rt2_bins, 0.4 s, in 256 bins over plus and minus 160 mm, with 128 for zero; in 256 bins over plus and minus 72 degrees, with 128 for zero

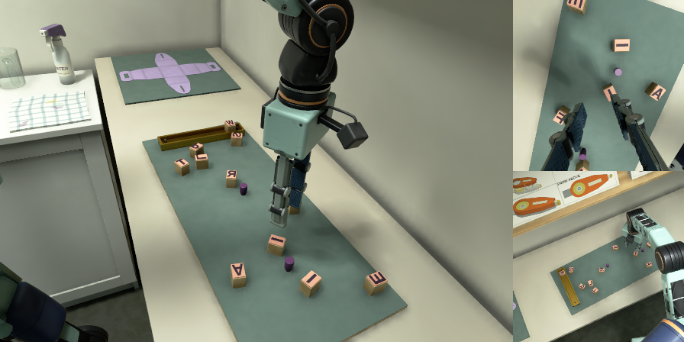R 548 82 95, -1 0 -100, -61 -79 0, 42. Base. Camera 432 -331 476, 12 79 -60, 99 -12 5

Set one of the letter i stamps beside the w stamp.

0 140 65 115 128 128 106 177 128 128 128
